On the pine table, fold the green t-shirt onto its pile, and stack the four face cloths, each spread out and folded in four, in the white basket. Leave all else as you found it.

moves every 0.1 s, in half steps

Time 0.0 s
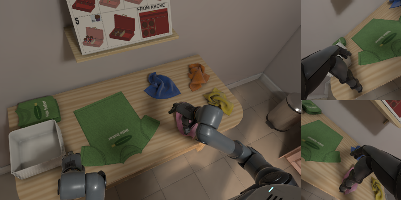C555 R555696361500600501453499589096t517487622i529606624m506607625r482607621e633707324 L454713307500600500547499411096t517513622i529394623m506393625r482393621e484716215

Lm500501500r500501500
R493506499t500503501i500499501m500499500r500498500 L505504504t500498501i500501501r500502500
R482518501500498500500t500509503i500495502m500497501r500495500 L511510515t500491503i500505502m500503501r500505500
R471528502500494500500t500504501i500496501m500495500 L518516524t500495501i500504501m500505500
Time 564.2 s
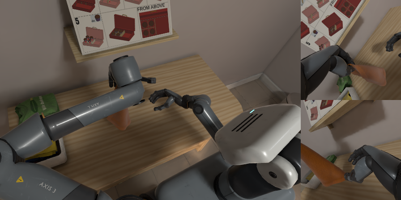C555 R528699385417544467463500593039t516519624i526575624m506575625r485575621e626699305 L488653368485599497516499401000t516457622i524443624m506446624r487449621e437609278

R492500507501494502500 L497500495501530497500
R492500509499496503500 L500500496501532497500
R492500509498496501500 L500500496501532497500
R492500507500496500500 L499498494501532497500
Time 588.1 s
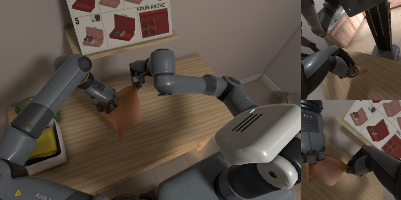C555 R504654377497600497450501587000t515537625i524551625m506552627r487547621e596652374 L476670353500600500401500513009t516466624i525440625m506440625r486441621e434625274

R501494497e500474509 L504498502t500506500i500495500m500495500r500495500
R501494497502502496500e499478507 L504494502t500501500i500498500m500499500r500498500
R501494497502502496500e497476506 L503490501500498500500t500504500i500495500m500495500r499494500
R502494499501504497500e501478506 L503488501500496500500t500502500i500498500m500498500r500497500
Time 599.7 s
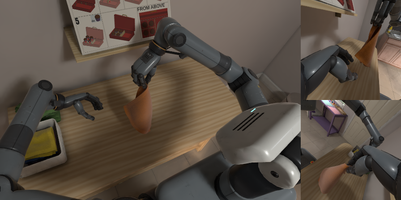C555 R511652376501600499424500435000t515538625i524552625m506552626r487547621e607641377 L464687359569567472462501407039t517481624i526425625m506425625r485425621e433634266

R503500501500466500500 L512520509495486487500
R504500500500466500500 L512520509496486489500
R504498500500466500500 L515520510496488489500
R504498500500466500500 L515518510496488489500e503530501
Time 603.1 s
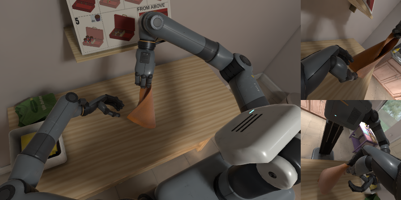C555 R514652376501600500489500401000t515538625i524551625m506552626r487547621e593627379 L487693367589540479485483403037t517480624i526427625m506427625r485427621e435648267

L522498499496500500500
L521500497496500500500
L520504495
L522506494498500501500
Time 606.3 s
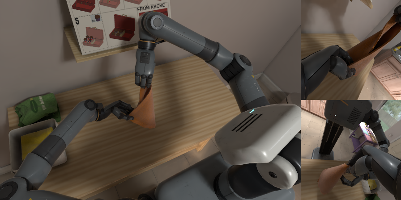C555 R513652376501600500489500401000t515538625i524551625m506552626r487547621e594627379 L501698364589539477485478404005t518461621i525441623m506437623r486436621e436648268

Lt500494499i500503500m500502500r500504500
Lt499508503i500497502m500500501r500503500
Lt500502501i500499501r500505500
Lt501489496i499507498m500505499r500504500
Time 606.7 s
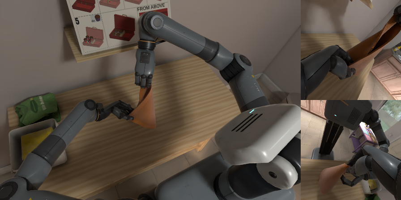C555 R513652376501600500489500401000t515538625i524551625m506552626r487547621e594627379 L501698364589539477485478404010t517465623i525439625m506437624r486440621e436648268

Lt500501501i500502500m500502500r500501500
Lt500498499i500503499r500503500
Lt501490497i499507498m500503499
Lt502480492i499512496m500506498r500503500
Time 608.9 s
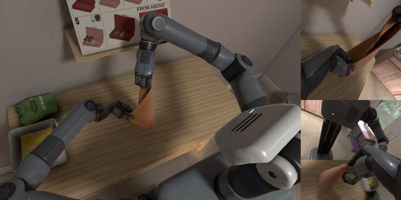C555 R514653376501600500482500402000t515538625i524551625m506552626r487547621e596627379 L501698363588541478486478403000t517456621i524443625m506444623r487449621e435647267

R503502498502518499500 L493496495501498506500
R503504498502520499500 L493494495501498506500
R502504496501520502500 L493496495502498508500
R503506498501522502500 L492496493502498508500
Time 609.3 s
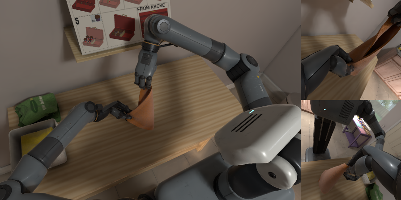C555 R514653375500600501468501405000t515538625i524551625m506552626r487547621e600627379 L499698362586546480489479403000t516456621i524443625m506444623r487449621e434644265

R503506498500524500500 L492496493502498508500
R503506498500526500500 L491496492503496510500
R502506496500526500500 L489496493503496510500
R504506495500526500500 L491494492502498508500
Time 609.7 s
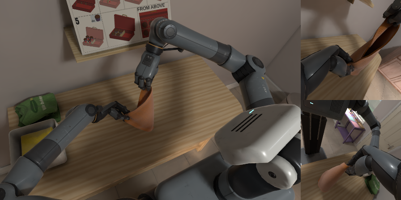C555 R515655375501600501451501413000t515538625i524551625m506552626r487547621e606628379 L497697361583552483492480402000t516456621i524443625m506444623r487449621e433640262

R502506496502526499500 L491494492502496508500
R503506498502526499500 L491496492503496510500
R503506498500526500500 L489496493501496511500
R503508498500528500500 L490496494501496511500
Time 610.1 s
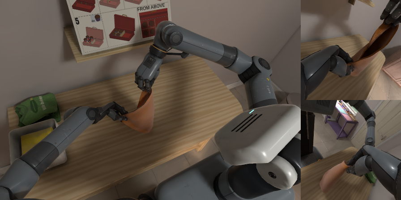C555 R515656374501600501435501424000t515538625i524551625m506552626r487547621e612628378 L494696359580558486497481402000t516456621i524443625m506444623r487449621e432636260

R503508498500528500500e532490496 L492496493501498511500
R503508498500526500500 L492494493501496511500e498474492
R503506498502524499500 L491494492501496511500e499472494
R503508498502526499500 L489492493501496511500
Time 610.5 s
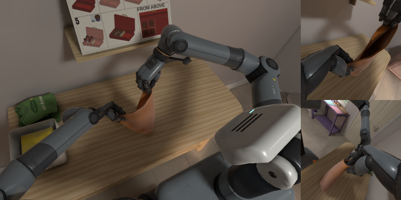C555 R516658374502600501421502438000t515538625i524551625m506552626r487547621e618626377 L492696358575565489501482402000t516456621i524443625m506444623r487449621e431631258

R503510498500528500500 L491494492501496511500
R503508498500528500500 L492492493502496512500
R503510498502528499500 L492494493501496513500
R503510498502528499500 L489492493501494513500
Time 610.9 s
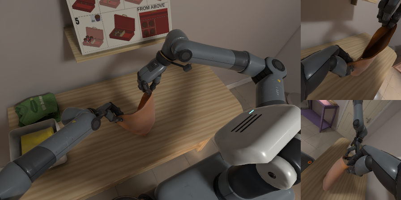C555 R517660374502600501410503456000t515538625i524551625m506552626r487547621e623626375 L490694357569571492505483402000t516456621i524443625m506444623r487449621e431626255

R503510498500528500500 L491492492501494513500
R503512498500528500500 L491490492501496513500
R503512498502530499500 L491490492501496513500
R504512500502530499500 L491492492501494513500
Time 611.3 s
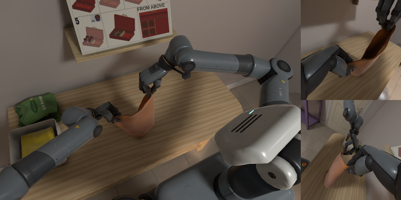C555 R518662374503600501403503476000t515538625i524551625m506552626r487547621e627625374 L487693355562578495511485402000t516456621i524443625m506444623r487449621e431623252

R504512500500530500500 L491492492499494514500
R504512500500528500500 L491490492499494514500
R503512498502528499500 L492490493499494514500
R503512498501528497500 L492490493499494514500
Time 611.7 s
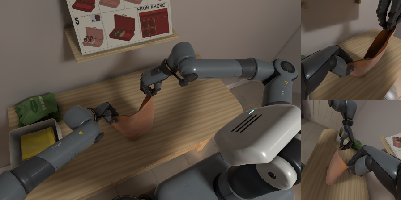C555 R518665374503600500400503498000t514538625i524551625m506552626r487547621e630625373 L485691353554584497517486402000t516456621i524443625m506444623r487449621e432621249

R503512498499528498500 L492490493499496514500
R503510501500528500500 L492492493498494513500
R504512500502526499500 L494492494500494512500t505472484
R504512500502526499500 L494492494500494512500
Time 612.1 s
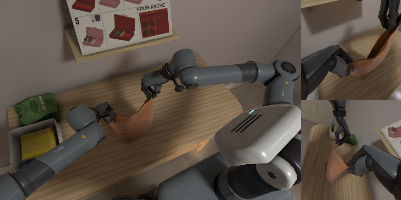C555 R519668373504600499402504518000t514538625i524551625m506552626r487547621e632625372 L483689352545589498522487403000t516456621i524443625m506444623r487449621e432620248

R503510498500526500500 L494492494498494513500e501488497
R502510499500526500500 L493490495498494513500
R503512498499526498500 L493490495498496513500
R503514498501526497500 L494492494496494514500
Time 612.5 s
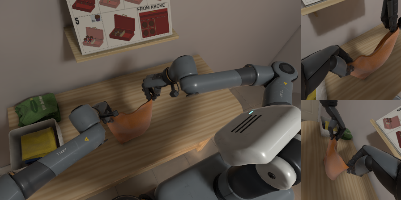C555 R520670373504600498407505537000t514538625i524551625m506552626r487547621e631627372 L481687351536593499527488405000t516456621i524443625m506445623r487449621e432618247

R503512498502528499500e492504502 L494492494496494514500
R503512498500528500500e493502504 L494490494499494514500
R502512499500528500500 L494490494499494514500
R503514498499526498500 L494490494496494514500
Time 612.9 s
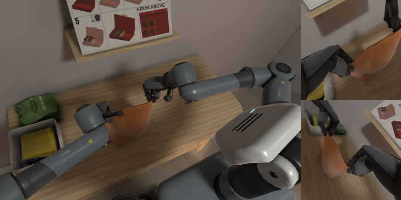C555 R520673373504600497417505555000t514538624i524551625m506552626r487547621e630628373 L479686349526596499533490406000t516456621i524443625m506445623r487449621e432617248

R503512498499526498500 L493490495496494514500
R503514498502526499500 L495490496496494514500e499506510
R502514499502526499500 L498492497495494512500e496530509
R502512499499524498500 L495492496497494511500e494554501
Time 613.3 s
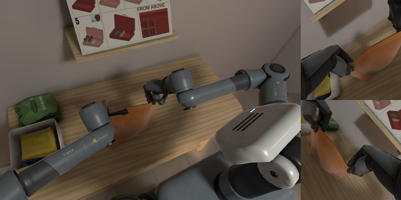C555 R521676372504600496429505570000t514538624i524550625m506553626r487547621e627630374 L478684349517599497538491408000t516455621i524443625m506445623r487449621e432619250

R503512498499522498500 L494492494497494511500e497566502
R503510498500522500500 L493490495497494511500e499562507
R503510498500520500500 L495492496497494511500e500552509
R503508501500518500500 L496492498497494511500e500538509
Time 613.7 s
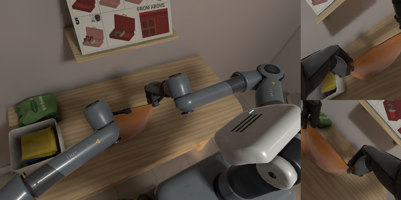C555 R522678372503600495442506581000t513538624i524550625m506553626r487547621e624633375 L476682348509599496543492410000t516455621i524443625m506445623r487449621e431632250

R503508501499516498500 L496494498498494508500e501526511
R502508499499516498500 L496496498497496506500
R501506497500512500500 L496496498497498506500e500512509
R502504499500510500500 L499496498498498505500
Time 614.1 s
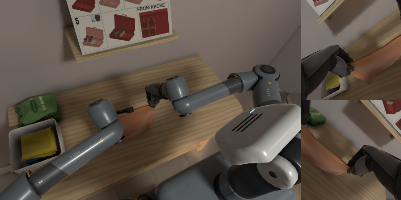C555 R522680372503600494451507587000t513538624i524550625m506553626r487547621e622634375 L475681347504600494546493412000t516455621i524443625m506445623r487449621e432636253

hold
R500500500
L500500500
hold
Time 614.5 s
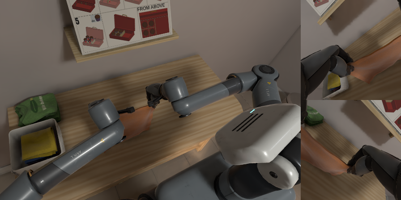C555 R522680372503600494453507588000t513538624i524550625m506553626r487547621e621634376 L475680347503600494547493412000t516455621i524443625m506445623r487449621e432636253

hold
hold
hold
hold
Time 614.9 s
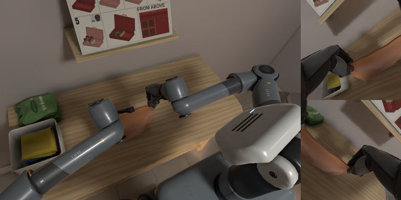C555 R522680372503600494453507588000t513538624i524550625m506553626r487547621e621634376 L475680347503600494547493412000t516455621i524443625m506445623r487449621e432636253

R501504502 L498504501
R499510503 L497510502
R498516505 L496514505
R498518508 L495516507499500498500
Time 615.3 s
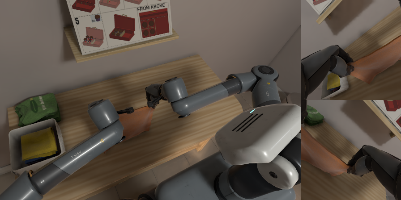C555 R522682373503600494453507588000t513538624i524550625m506553626r487547621e621635375 L474682347503600494547493412000t516455621i524443625m506445623r487449621e432637253

R498520508 L495520507
R496520509499500498500 L493522508
R496522509 L493522508498500501500
R495524512 L494524510497500499500
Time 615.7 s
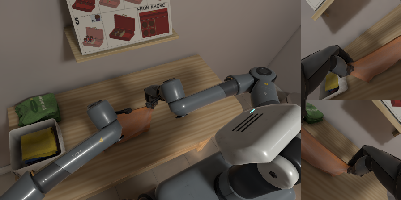C555 R521687375504600493453508588000t513538624i524550625m506553627r487547621e621637375 L473687349504600493546492412000t516455621i524443625m506445623r487449621e432640254

R494526515498500501500 L492526514
R492528518 L490528519
R487530521 L488530523
R485532527 L485532527
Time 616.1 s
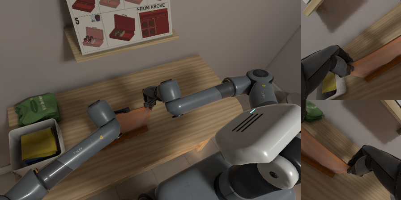C555 R519693378504600492453509588000t513538624i524550625m506553627r487547621e620640375 L471693353504600492546491412000t516455621i524443625m506445623r487449621e433643256

R484534529499500498500 L484534529
R484536532e483508503 L483536530499500498500
R482536533 L482536533
R482536533498500501500 L482536533
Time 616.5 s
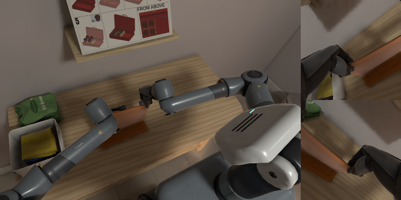C555 R516701385505600492453510588000t513538624i524550625m506553627r487547621e616643376 L467701360505599491546489412000t516455621i524443625m506445623r487449621e434648261

R484536532 L482536533498500501500
R482538533 L483536535
R481540536499502498500 L481538536
R480540537 L480540537499500498500
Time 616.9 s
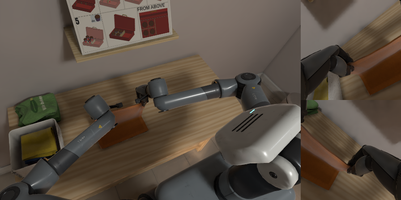C555 R512709393506599490454511588000t513538624i524550625m506553626r487547621e612647375 L464709367505599490546489412000t516455621i524443625m506445623r487449621e437652266

R478540538498500501500 L479540540
R480540539498500501500 L480540539e512510533
R480540539 L480540539500498500500e513510532
R480536537500500500500 L480536537
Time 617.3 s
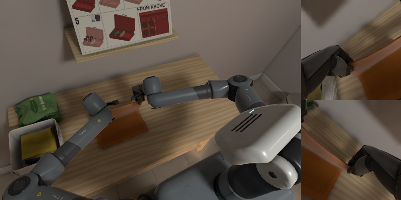C555 R507718401506599489454513588000t513538624i524550625m506553626r487547621e606650375 L459718376506599489546487412000t516455621i524443625m506445623r487449621e439655273

R481534536497500499500 L481536536499500498500
R480532534e469506499 L482532533
R482530533 L482530533500500500500
R484528532500500500500 L483530530498500501500
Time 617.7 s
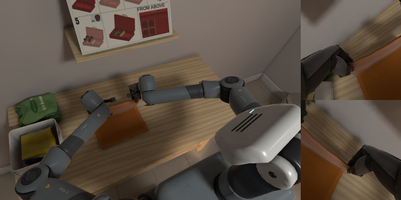C555 R503725409507599487454514588000t513538624i524550625m506553626r487547621e599652375 L455725383507599488546486412000t516455621i524443625m506445623r487449621e443658280

R484528532 L484528532
R482528533500500500500 L484528532500500500500
R482528533 L484528532
R484528532500500500500 L483528530499500498500
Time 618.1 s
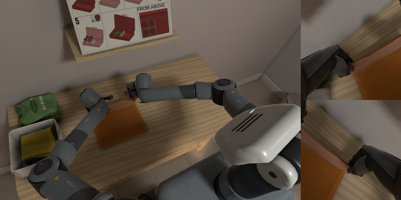C555 R500731416507599487454515587000t513538624i524550625m506553626r487547621e591655373 L451732390507599487546485413000t516455621i524443625m506445623r487449621e448660287

R484526529 L483526530
R484524529497500499500 L484524529498500501500
R484522528 L486524528
R484520525 L487520526
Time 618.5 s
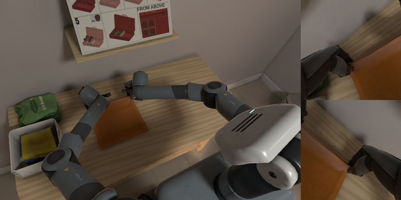C555 R496737422508599485454517587000t513538624i524550625m506553626r487547621e582657370 L448737397508599485546483413000t516455621i524443625m506445623r487449621e454661295

R488520523 L488520523500498500500
R489516520 L489516520
R491512517500500500500 L493512516500500500500
R493510513 L494510510
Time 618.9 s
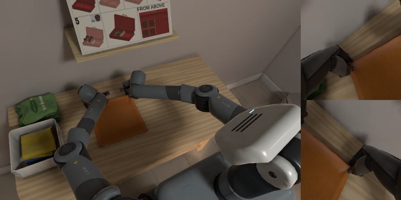C555 R494741427508599485454517587000t513538624i524550625m506553626r487547621e574659366 L446741401508598485546483413000t516455621i524443625m506445623r487449621e460662301

L497504506
hold
R500500500
hold
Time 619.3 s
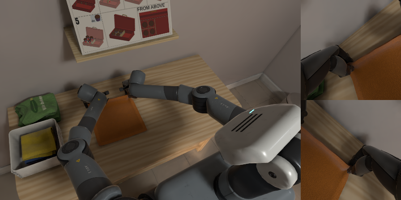C555 R494742428508599485454517587000t513538624i524550625m506553626r487547621e572659365 L445741402508599485546483413000t516455621i524443625m506445623r487449621e462662302

hold
hold
R502494496 L501494497
R505486493503500501500 L503488494503500501500
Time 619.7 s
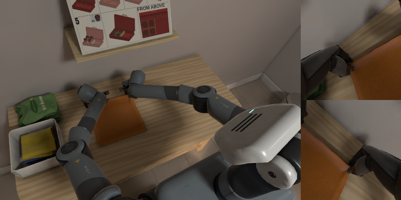C555 R494741427508599485454517587000t513538624i524550625m506553626r487547621e573659366 L445741402508599485546483413000t516455621i524443625m506445623r487449621e461662302

R507482489506500503500 L506482490506500503500
R508478486506500503500e542488522 L507478487506500503500
R509476483506500503500 L507476484506498503500e467492470
R508474482507500505500 L507474484507498505500
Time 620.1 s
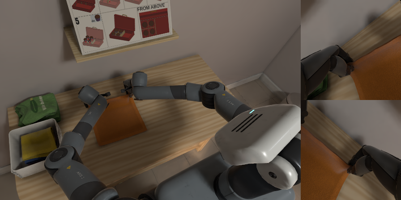C555 R495736424505599491453510588000t513538624i524550625m506553626r487547621e581657370 L447736399505599490547489413000t516455621i524443625m506445623r487449621e455661295

R510476481507500505500 L508476482507500505500
R510476481507500505500 L510478481509500504500
R510478481507500505500 L508480482509500504500
R511482478509500504500 L508482482509500504500
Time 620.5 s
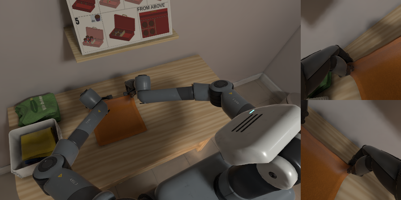C555 R497731420502600497453503588000t513538624i524550625m506553627r487547621e590656372 L448731396501600497547497412000t516455621i524443625m506445623r487449621e449661288

R511484478510498506500 L509484479509498504500
R511486475510498506500 L511486475510498506500
R515488473510500506500 L513486474511500507500
R515488469511500507500 L514488472513500507500
